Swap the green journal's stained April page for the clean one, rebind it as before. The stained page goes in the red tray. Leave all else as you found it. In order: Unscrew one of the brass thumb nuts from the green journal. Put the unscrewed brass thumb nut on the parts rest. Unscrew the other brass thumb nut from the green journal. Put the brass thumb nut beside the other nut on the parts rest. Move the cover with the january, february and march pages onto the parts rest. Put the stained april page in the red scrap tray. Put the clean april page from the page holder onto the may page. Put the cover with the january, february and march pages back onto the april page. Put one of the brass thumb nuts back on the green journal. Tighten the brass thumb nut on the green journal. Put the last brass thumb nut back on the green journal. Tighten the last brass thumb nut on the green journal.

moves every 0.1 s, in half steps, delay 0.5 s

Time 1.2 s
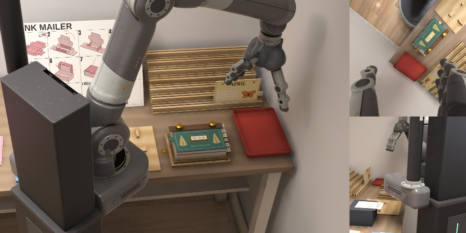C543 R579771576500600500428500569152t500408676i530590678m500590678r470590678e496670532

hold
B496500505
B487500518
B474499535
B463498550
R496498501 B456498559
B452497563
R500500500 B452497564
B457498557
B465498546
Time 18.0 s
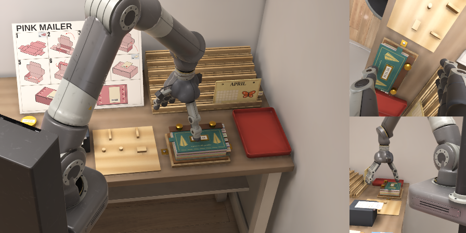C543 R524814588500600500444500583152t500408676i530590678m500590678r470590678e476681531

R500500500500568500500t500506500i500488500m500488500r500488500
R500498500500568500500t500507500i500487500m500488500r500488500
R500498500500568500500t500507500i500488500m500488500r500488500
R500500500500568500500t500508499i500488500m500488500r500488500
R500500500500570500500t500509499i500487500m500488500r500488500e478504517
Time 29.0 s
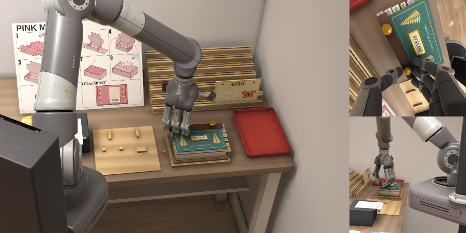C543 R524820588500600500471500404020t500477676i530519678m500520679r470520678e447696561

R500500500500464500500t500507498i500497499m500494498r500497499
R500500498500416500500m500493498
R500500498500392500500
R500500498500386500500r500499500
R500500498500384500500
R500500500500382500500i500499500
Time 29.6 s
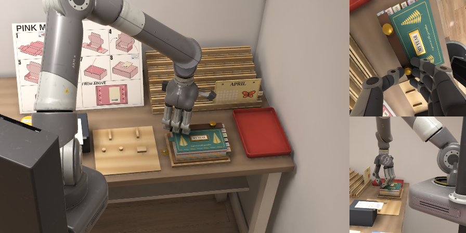C543 R524820589500600500482500402017t500480675i530515677m500520678r470516677e448695560

R500500500500384500500m500492498
R500500500500384500500
R502500500500384500500r500499500
R502500500500384502500
R500500500500386502500
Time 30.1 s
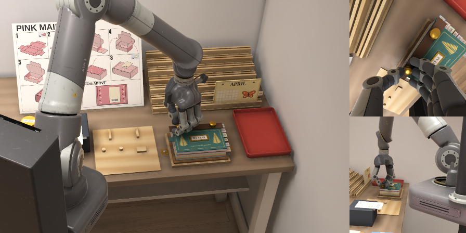C543 R524820588500600500579500439017t500480675i530514677m500520678r470514677e459688550

R500500500500388500500
R500500500500390500500
R500500500500390500500
R500500500500390500500t500505498
R500500500500390502500r500501500
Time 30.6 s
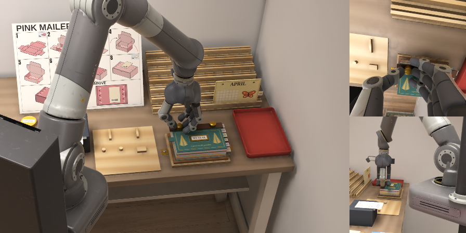C543 R524820588500600500590500545016t500480675i530513677m500520679r470514677e468684542

R500500500500390502500
R500502500500390500500
R500500500500390500500
R500500500500388500500t500506498
R500502500500388500500r500499500
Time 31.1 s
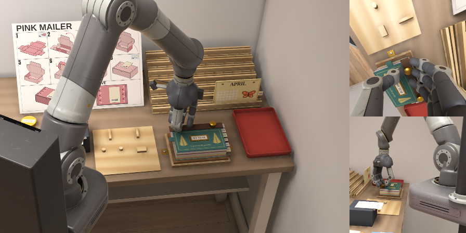C543 R524820588500600500504500600017t500480675i530513677m500520679r470514677e476683536

R500500500500390500500
R500500500500390502500
R500502500500390502500
R498502500500398500500e517504488
R498500500500438500500
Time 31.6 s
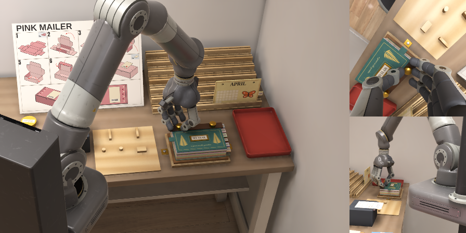C543 R524820588501600500414500551016t500480675i530513677m500520679r470514677e483683530

R498500500500478500500
hold
hold
R500502500500508500500t500504499m500494498
R500502500500514500500t500501500m500498500
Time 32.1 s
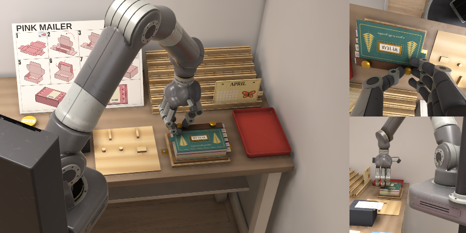C543 R524820588500600500407500464016t500480675i530513677m500520679r470513677e488684525

R498500500500520500500t500499500i500501500m500501500r500501500
R500500500500530500500t500498500i500503500m500502500r500503500
R500502500500560500500t500497500i500504500m500504500r500504500
R500502500500592500500t500496500i500505500m500505500r500505500
R500500500500606500500t500495500i500507501m500505500r500507501
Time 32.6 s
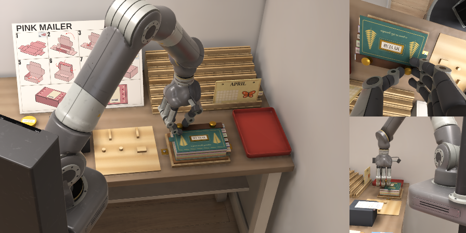C543 R524820588500600500406500467017t500479676i530513677m500520679r470513677e488684526

R500500500500608500500i500507501r500506501
R502500500500608500500t500499500r500505501
R500500500500608500500i500503501m500501500
R500500500500608500500
R500498500500610500500m500499499
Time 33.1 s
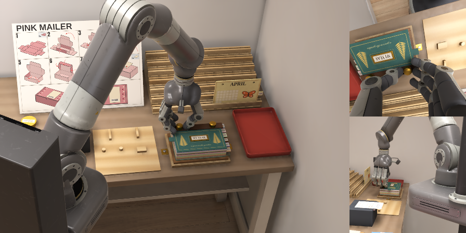C543 R524820588500600500405500532026t500475676i530518677m500524678r470519677e484683529

R500498500500612500500i500501500m500499500
R500500500500614500500m500499500
R500500500500612500500
R500500500500612500500
R500500500498612500500e467506529
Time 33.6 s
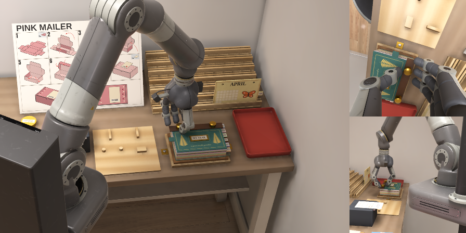C543 R524820588500600500481500598029t500473676i530524678m500525678r470523678e478683534

R500500500498612500500
R498500500500612500500
R500500500500612500500
R500500500500614500500
R500502500500614498500
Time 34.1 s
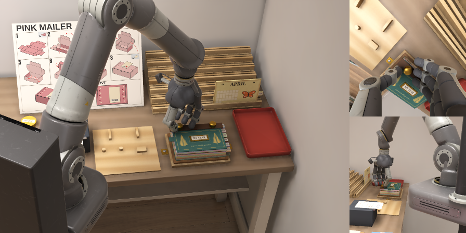C543 R524820588500600500579500562028t500474676i530524678m500525678r470523678e470684541

R500500500500612498500
R500500500500612500500
R500500500500612500500
R500500500500612500500
R498500500500612500500
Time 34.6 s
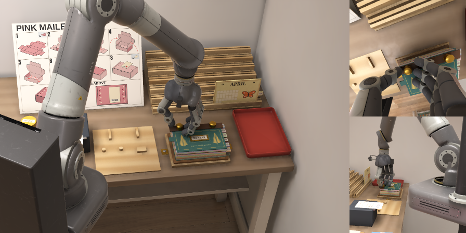C543 R524820588500600500591500458028t500474676i530524678m500525678r470523678e461686548

R500502500500612500500e456536541
R500500500500578500500
R500500500500530500500
hold
hold
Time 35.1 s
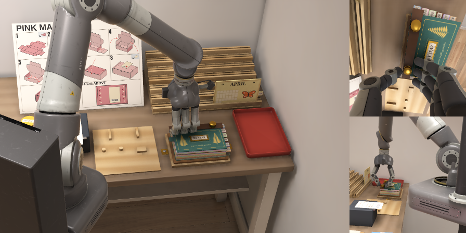C543 R524820588500600500506500400028t500474676i530524678m500525678r470524678e451692557

Rt500501500i500498500m500498500r500499500
Rt500505500i500495500m500495500r500496500
Rm500495500
Rt500505500i500495500m500495500r500496500
Rt500504500i500496500m500496500r500496500
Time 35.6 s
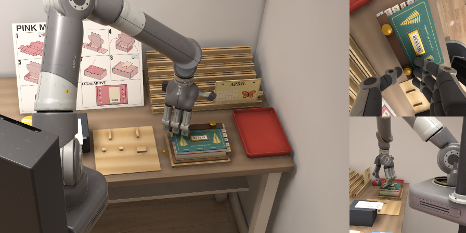C543 R524820588500600500471500404028t500474676i530524678m500525678r470524678e447696560

Rt500502499i500499499m500499499r500501500
Rt500505498i500499499m500497499r500499500
Rt500507497i500498499m500496498r500499499
R500500500
R500500500498464500500t500508497i500497499m500494498r500497499
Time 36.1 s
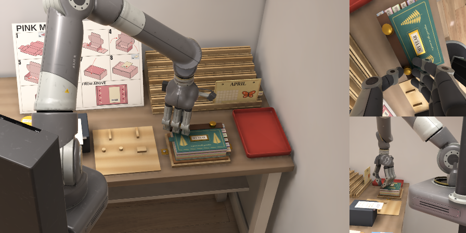C543 R524820588500600500471500404019t500478676i530518678m500520679r470518678e447696560

R500500500498416500500t500507498
R500500498500390500500
R500498498500384500500
R500498498500384500500m500493498
R500500498500384502500
R500500498500384502500
R502500500500384500500
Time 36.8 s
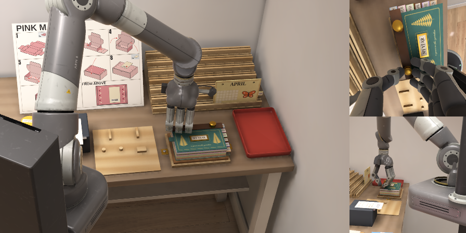C543 R524820589500600500513500401017t500480675i530515676m500520678r470516677e452692556

R500500500500384500500
R502500500502384500500
R502500500502386500500
R502500500500388500500
R500500500500390500500
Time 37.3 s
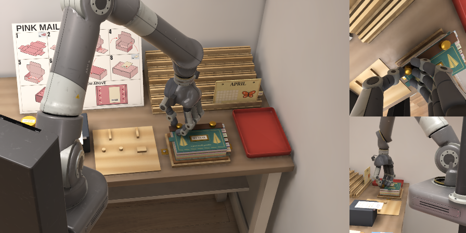C543 R524820588500600500595500469017t500480675i530515676m500520678r470516677e463686547

R500500500500390500500
R500500500500390500500
R500500502500390500500
R500500502500388500500
R500500502500390500500
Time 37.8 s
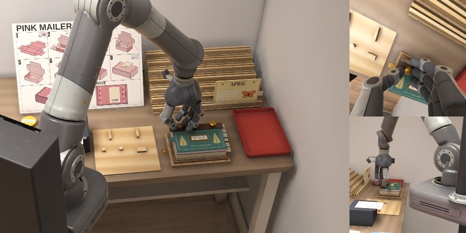C543 R524820588500600500571500570017t500480675i530515676m500520678r470516677e471683539

R500500500500390500500
R500500500498390500500
R500500500498390500500
R498502500500388502500m500492498r500499500
R498500500500388502500e522502485
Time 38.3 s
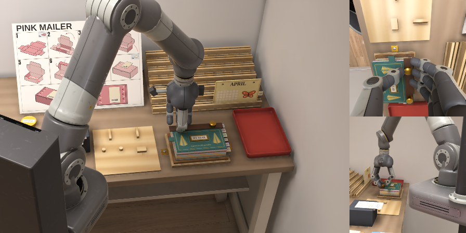C543 R524820588500600500472500596017t500480675i530515676m500520678r470516677e479683533

R498500500500390500500
R498502500500398500500
R498502500500438500500
R500502500500480500500
hold
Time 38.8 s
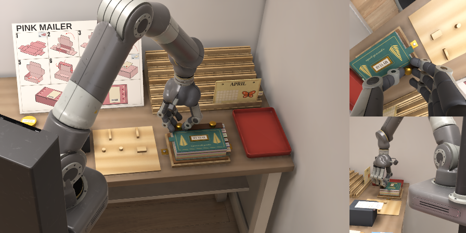C543 R524820588500600500402500521017t500480675i530515676m500520678r470515677e486683528

hold
R498500500500506502500t500505498i500499500m500494498
R498500500500512500500t500502499m500498499
R498502500500520500500t500499500i500501500m500501500r500501500
R498500500500530500500t500498500i500503500m500502500r500503500
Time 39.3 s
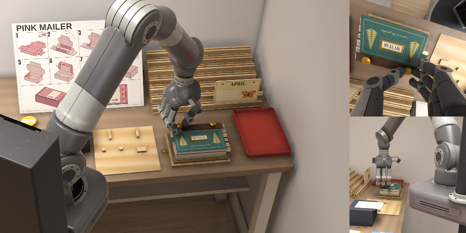C543 R524820588500600500407500462017t500480675i530515676m500520678r470515677e489684525

R500500498500562500500t500497500i500505500m500504500r500504500
R500500498500592500500t500497500i500505500m500504500r500505500
R500500500500604500500t500497500r500503500
R502500500500606500500r500502500
R502500500500608500500i500502501r500502501
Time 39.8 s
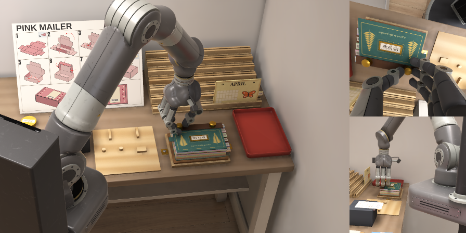C543 R524820588500600500403500474019t500478676i530515676m500521678r470515677e488683526

R500500500500608500500
R500500502500610500500
R500498500500612500500i500502501r500502501
R500498500500612500500i500502501
R500500500500612500500t500499500i500502500r500502500
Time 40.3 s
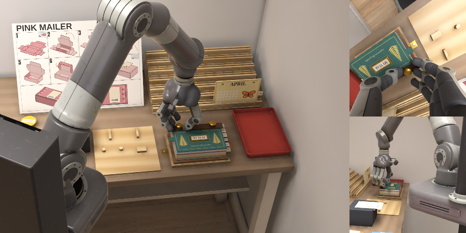C543 R524820588500600500420500560026t500475676i530520676m500525678r470520677e482683531

R500500500500612500500i500502500r500502500
R500500500500614500500e467506527
R500500500500612500500
R500500500498612500500m500500499
R500500500498614500500
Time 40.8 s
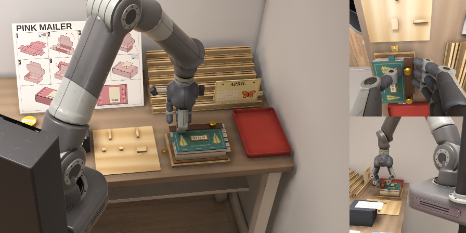C543 R524820588500600500514500599027t500474676i530522678m500525678r470522678e475683536

R500500500500612500500
R498500500500612500500
R499502498500612500500
R500502500500614498500
R500500500500612500500
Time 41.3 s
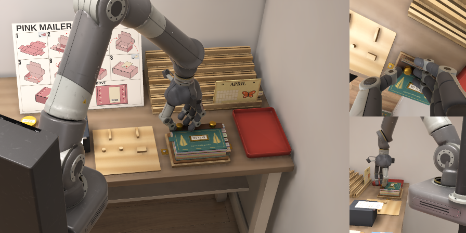C543 R524820588500600500594500533027t500474676i530524678m500525678r470524678e466685544

R500500500500612500500
R500500500500612500500
R500500502500612500500
R500500500498610500500
R500500500498578500500
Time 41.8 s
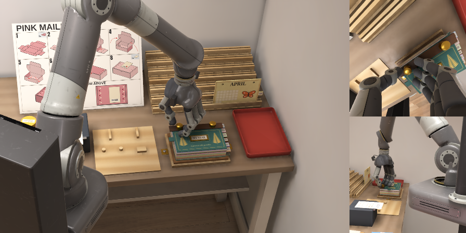C543 R524820588500600500573500431027t500474676i530524678m500525677r470524678e458688551

R500500500500532500500
hold
hold
Rt500501500i500499500r500499500
Rt500505500i500496500m500496500r500495500
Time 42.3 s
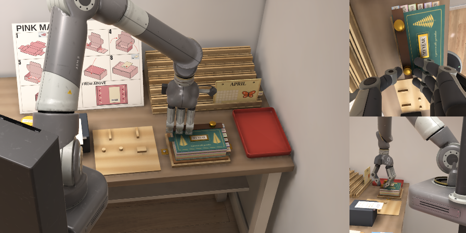C543 R524820588500600500477500403028t500474676i530524678m500525677r470524678e448695560

R500500500
Ri500496500r500495500
Rt500504500i500496500m500496500r500496500
Rt500499500
Rt500501500i500501500m500501500r500501500
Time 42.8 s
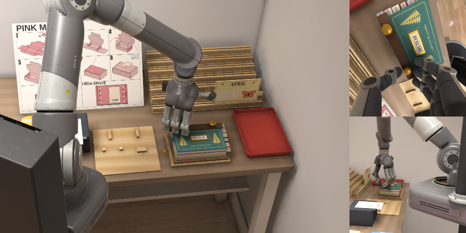C543 R524820588500600500471500404026t500475676i530523678m500524677r470523678e448695560

Rt500504499i500500499m500500499r500499500
Rt500508497i500499499m500498499r500498499
Rt500509497i500497499m500496499r500496499
hold
R500500498500464500500i500498500
R500500498500416500500i500498500m500495499
R500500498500390500500m500494499r500499500
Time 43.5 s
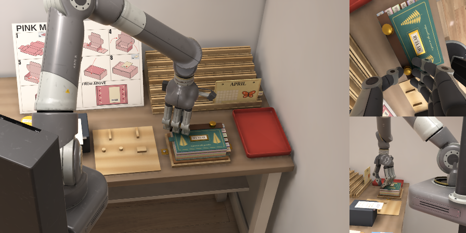C543 R524820588500600500471500404019t500478676i530519677m500521677r470518678e448695560

R500500498500382500500
R500500498500382500500t500507498
R500500498500382500500i500499500r500499500
R502500499500384500500
R502500499500382500500m500494498
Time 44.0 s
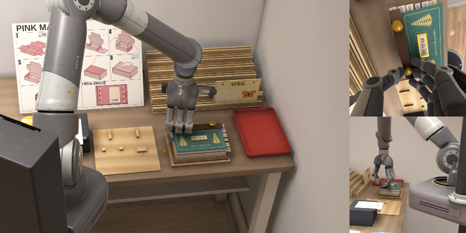C543 R524820589500600500512500401017t500481675i530516677m500521678r470514677e453691555

R502500499500382500500
R502500499500382500500t500506498
R504500501500384500500
R504500501502388500500
R504500501500390500500i500501500
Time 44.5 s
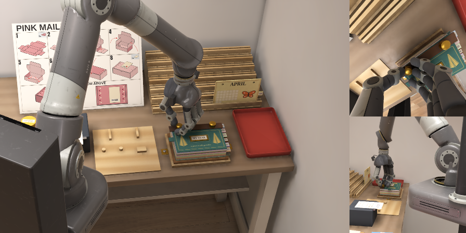C543 R524820588500600500595500468017t500480675i530514677m500521678r470513677e463686546

R502500500500388500500
R501500502500388500500
R502500500500388500500
R501500502500388500500e522500485
R500500502500390500500
